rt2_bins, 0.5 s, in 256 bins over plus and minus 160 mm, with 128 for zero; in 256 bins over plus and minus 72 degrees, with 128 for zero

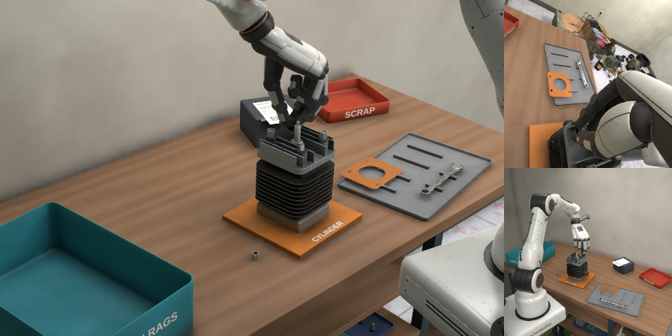R 552 167 205, -1 2 -100, -31 -95 -2, 1, tips 22 54 177, 34 76 178, 9 76 177, -15 60 80, -31 59 72. Base. Camera -661 964 904, 75 -44 -49, -49 -87 2

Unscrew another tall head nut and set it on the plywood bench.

0 127 128 129 127 127 228 255 128 128 128 128 128 128 128 128 128 128 128 128 128 128 128 128 128 128
